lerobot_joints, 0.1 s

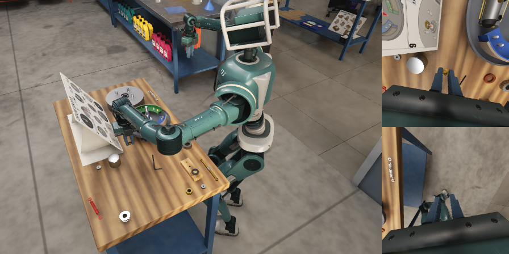R joints 98 75 -79 112 -80 106 -122, 385 -358 204, -1 1 -100, -33 -95 -1, 22. L joints 94 59 -98 94 92 -86 -16, 482 327 89, 0 0 -100, -78 -62 1, 13. Torso joints 385. Base. Camera -8 1081 947, 19 -72 -67, -96 -26 1
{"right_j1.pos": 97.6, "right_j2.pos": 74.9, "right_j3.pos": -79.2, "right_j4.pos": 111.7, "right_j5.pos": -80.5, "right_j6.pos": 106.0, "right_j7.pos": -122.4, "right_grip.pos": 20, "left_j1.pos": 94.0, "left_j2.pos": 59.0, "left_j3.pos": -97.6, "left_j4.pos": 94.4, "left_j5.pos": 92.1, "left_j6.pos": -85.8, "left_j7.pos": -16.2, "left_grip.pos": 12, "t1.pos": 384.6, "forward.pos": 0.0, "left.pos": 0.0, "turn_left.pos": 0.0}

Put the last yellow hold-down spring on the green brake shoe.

{"right_j1.pos": 97.6, "right_j2.pos": 74.9, "right_j3.pos": -79.2, "right_j4.pos": 111.8, "right_j5.pos": -80.4, "right_j6.pos": 106.0, "right_j7.pos": -122.4, "right_grip.pos": 20, "left_j1.pos": 94.3, "left_j2.pos": 51.1, "left_j3.pos": -95.7, "left_j4.pos": 92.1, "left_j5.pos": 93.0, "left_j6.pos": -87.5, "left_j7.pos": -9.6, "left_grip.pos": 0, "t1.pos": 384.7, "forward.pos": -0.2, "left.pos": 0.2, "turn_left.pos": 0.0}
